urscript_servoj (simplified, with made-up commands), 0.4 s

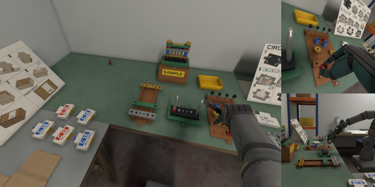R joints 25 -22 16 134 -14 30 55, 412 -62 875, 20 18 -96, 67 -74 0, 7, tips 13 25 105, 13 52 106, 5 37 55. Torso joints 368. Base. Camera 19 178 1345, 71 17 -69, 23 -97 0
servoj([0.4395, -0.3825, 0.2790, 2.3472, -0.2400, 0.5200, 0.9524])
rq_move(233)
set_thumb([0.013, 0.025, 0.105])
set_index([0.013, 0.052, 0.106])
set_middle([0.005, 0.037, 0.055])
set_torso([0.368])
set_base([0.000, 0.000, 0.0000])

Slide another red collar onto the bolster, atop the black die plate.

servoj([0.1759, -0.3358, 0.0252, 2.1607, -0.0013, 0.6246, 0.4461])
rq_move(255)
set_thumb([0.013, 0.033, 0.103])
set_index([0.014, 0.043, 0.104])
set_middle([0.005, 0.037, 0.056])
set_base([0.000, 0.000, 0.0003])
